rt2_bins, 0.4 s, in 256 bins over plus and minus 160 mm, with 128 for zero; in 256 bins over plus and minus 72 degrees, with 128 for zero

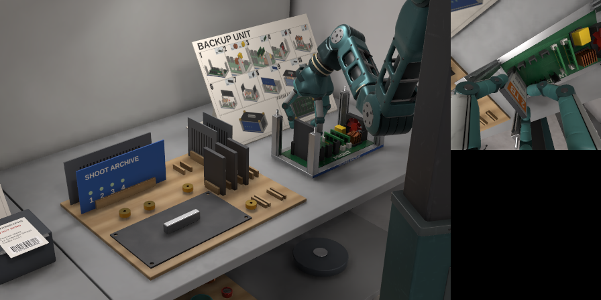R 511 63 97, 0 1 -100, -52 -86 -1, 52, tips 0 -43 152, 9 5 143, -42 24 152. Base. Camera -926 557 816, 87 -17 -46, -19 -98 -1

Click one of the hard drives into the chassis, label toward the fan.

0 129 128 133 129 127 128 166 128 106 134 128 128 128 98 144 138 128 128 128
